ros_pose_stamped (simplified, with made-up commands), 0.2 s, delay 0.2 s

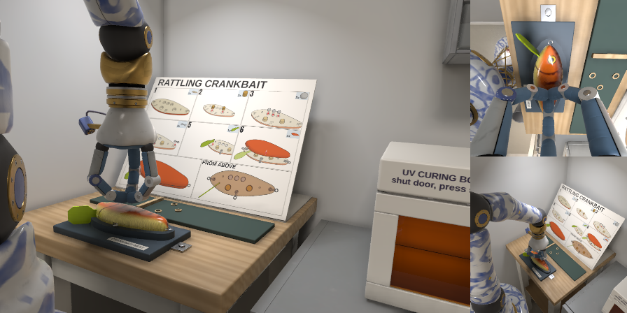R 354 -115 55, -1 0 -100, 32 -95 -1, 0, tips 0 -8 133, 6 2 134, -6 3 134. Camera -202 -135 229, 95 -26 -18, -26 -97 4
pose: {position: {x: 0.3542, y: -0.1152, z: 0.0551}, orientation: {x: -0.987, y: -0.160, z: 0.006, w: 0.002}}
gripper: {position: 0.0000}
thumb: {thumb_x: 0.0000, thumb_y: -0.0082, thumb_z: 0.1332}
index: {index_x: 0.0064, index_y: 0.0023, index_z: 0.1343}
middle: {middle_x: -0.0057, middle_y: 0.0029, middle_z: 0.1338}

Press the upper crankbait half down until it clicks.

pose: {position: {x: 0.3544, y: -0.1151, z: 0.0612}, orientation: {x: -0.974, y: -0.226, z: 0.000, w: -0.014}}
gripper: {position: 0.0110}
thumb: {thumb_x: 0.0000, thumb_y: -0.0210, thumb_z: 0.1401}
index: {index_x: 0.0170, index_y: 0.0088, index_z: 0.1396}
middle: {middle_x: -0.0169, middle_y: 0.0089, middle_z: 0.1397}
